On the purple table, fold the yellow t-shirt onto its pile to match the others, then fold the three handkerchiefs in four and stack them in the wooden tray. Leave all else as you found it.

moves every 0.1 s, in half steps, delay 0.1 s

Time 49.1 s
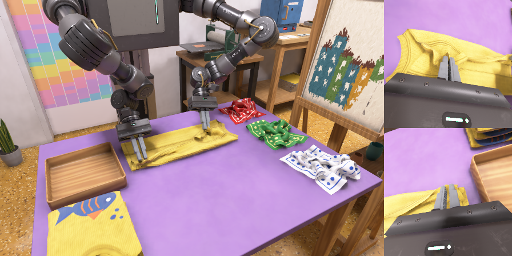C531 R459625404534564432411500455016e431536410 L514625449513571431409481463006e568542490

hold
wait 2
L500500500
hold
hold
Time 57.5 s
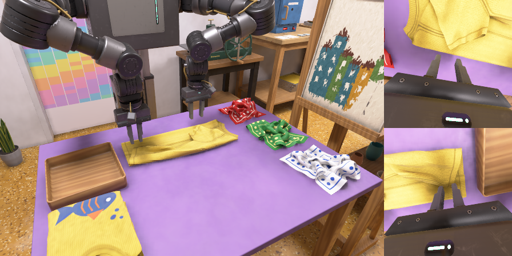C531 R450621425500600500411500455020e407519397 L504621469500600500411500455035e558526475

R504474508 L504478505
R502482504 L503486502
R500492503 L500492500
hold
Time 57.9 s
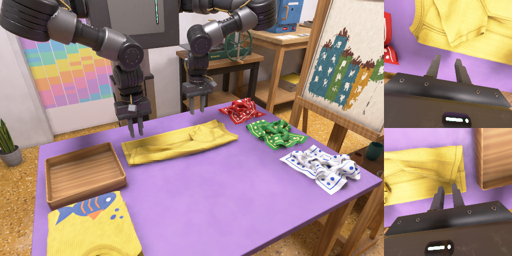C531 R451617427500600500411500455020e408516397 L505617470500600500411500455035e559522476

hold
hold
B500500495
B500500481
B500500463
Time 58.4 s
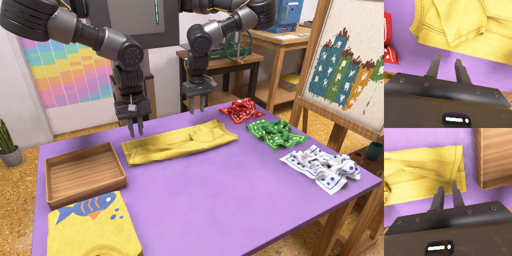C531 R450617427500600500411500455020e408515397 L504616469500600500411500455035e559522475

R496500499500502500500 B500500454
B500500458
B500500474
hold
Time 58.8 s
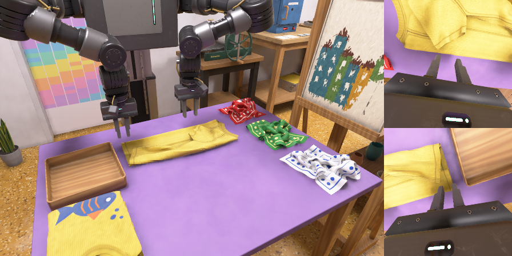C531 R438617425500600500406500466020e393515401 L496616461500600500406500465035e551522461

R506498502
hold
hold
hold
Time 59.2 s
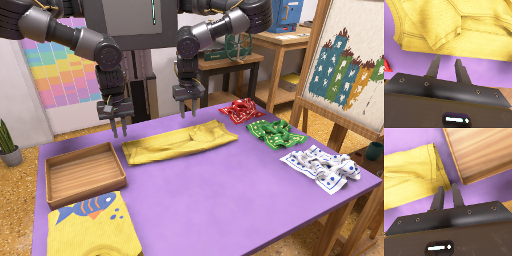C531 R437616426499600500405500468020e390515402 L496617461500600500406500467035e550522459

hold
L502500501
Le498494499
hold
